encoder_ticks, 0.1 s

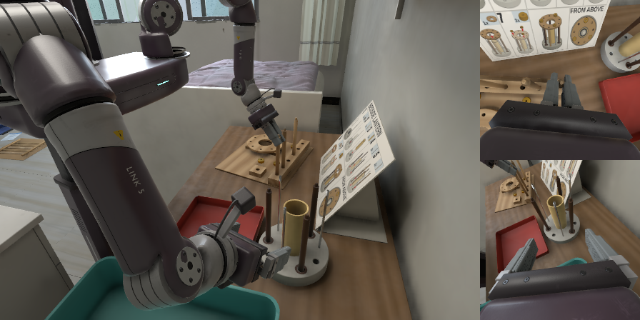R joints 13 57 57 31 -118 -67 -142, 507 -109 226, 5 82 -57, 100 -7 -1, 94. L joints 54 30 81 73 124 42 -5, 342 360 174, 64 -7 -76, -11 -99 0, 13. Torso joints 905. Base. Camera 666 -402 598, -46 72 -52, 86 51 -4
2200,2701,2695,2403,702,1286,431,94,2658,2386,2968,2880,3457,2528,1993,13,905,0,0,2048

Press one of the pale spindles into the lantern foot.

2200,2701,2695,2403,702,1286,431,94,2659,2363,2968,2902,3452,2529,1998,0,905,0,0,2048
